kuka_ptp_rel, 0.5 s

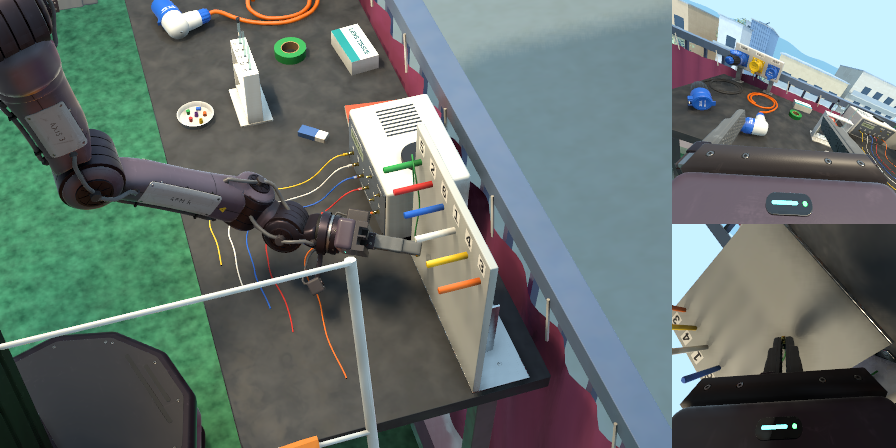R joints 7 -3 13 50 38 28 141, 533 -450 933, 70 -72 -4, 39 42 -82, 5. L joints -43 40 -1 88 15 42 -124, 378 398 996, 96 -26 -7, -23 -93 29, 110. Torso joints 945. Base. Camera -139 -1261 2186, 36 55 -75, 83 -56 -2

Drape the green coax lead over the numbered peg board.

R: PTP_REL {A1 2.77, A2 -1.03, A3 1.57, A4 -5.61, A5 -0.29, A6 3.86, A7 1.23}
R: GRIP(0.0)
